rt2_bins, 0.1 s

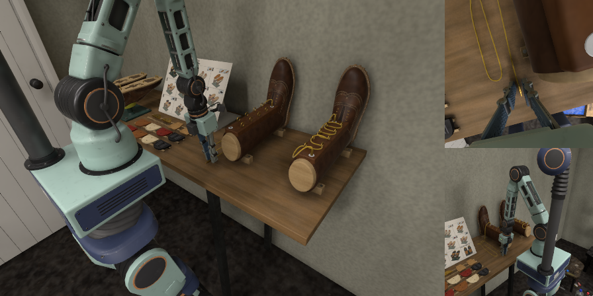R 357 2 22, 14 -2 -99, -5 -100 1, 18. Base. Camera -147 -558 534, 60 59 -54, 66 -75 -8

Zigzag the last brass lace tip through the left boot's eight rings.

0 128 128 128 128 128 128 222 128 128 128
